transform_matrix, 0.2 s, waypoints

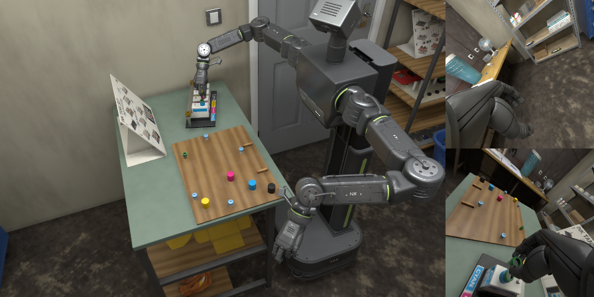R 446 -458 177, 0 1 -100, 55 83 1, 13, tips 13 25 104, 20 49 105, 5 52 105, -9 36 47, -18 35 43. L 471 487 231, 0 0 -100, -82 -57 0, 39, tips 13 -13 105, 20 -65 106, 6 -65 105, -9 -34 56, -18 -33 50. Base. Camera 733 930 1127, -18 -70 -69, -95 31 -7
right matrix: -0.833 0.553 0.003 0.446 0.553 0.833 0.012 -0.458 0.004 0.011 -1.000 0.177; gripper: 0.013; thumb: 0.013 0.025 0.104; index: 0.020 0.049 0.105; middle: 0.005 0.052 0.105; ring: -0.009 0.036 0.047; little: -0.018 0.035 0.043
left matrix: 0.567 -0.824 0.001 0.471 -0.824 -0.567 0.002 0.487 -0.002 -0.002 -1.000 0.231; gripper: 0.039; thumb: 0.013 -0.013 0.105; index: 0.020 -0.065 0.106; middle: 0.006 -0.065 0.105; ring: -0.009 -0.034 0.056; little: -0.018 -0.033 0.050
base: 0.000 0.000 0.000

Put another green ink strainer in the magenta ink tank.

right matrix: -0.722 0.692 0.000 0.440 0.692 0.722 -0.001 -0.519 -0.001 -0.001 -1.000 0.167; gripper: 0.000; thumb: 0.014 0.039 0.100; index: 0.018 0.042 0.103; middle: 0.005 0.045 0.103
left middle: 0.006 -0.066 0.105; ring: -0.009 -0.033 0.056; little: -0.018 -0.033 0.049
